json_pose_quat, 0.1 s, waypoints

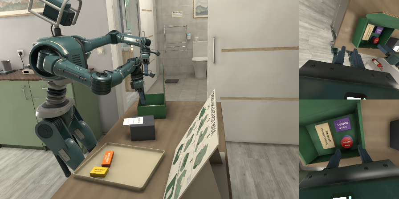R 472 -86 97, 17 0 -99, 1 -100 0, 53. L 486 191 183, -1 -35 -94, 0 -94 35, 24. Base. Camera 555 -1370 522, -4 95 -31, 100 2 -6
{"right": {"position": [0.472, -0.086, 0.097], "rotation": [0.001, -0.996, -0.005, -0.085], "gripper": 0.053}, "left": {"position": [0.486, 0.191, 0.183], "rotation": [0.175, 0.984, 0.001, -0.006], "gripper": 0.024}, "base": [0.000, 0.000, 0.000]}

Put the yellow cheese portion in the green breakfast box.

{"right": {"position": [0.456, -0.137, 0.116], "rotation": [0.004, -0.996, -0.041, -0.082]}, "left": {"position": [0.487, 0.190, 0.183]}}
